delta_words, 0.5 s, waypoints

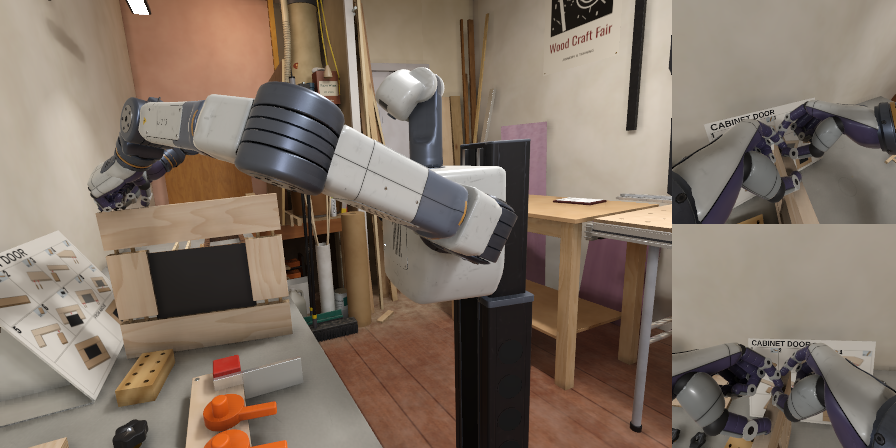R -453 56 696, 4 77 -64, -99 -7 -15, 7, tips 21 37 120, 19 75 125, 6 44 68, -10 40 60, -21 40 55. L -422 53 688, -13 76 64, 99 4 15, 22, tips 22 -24 123, 18 -79 126, 7 -43 74, -10 -40 66, -21 -39 60. Base. Camera 386, -1 18 98, 100 8 0

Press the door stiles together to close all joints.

R left 3 down 23 near 4 tipaway 2 ccw 1 tipright 4 open 15t494484504i496497500m500500499r500501500l500500500 L left 6 down 23 away 2 tipnear 2 ccw 1 tipright 3 close 9t495500501i499509499m500500499r500500499l501499498 B500500500
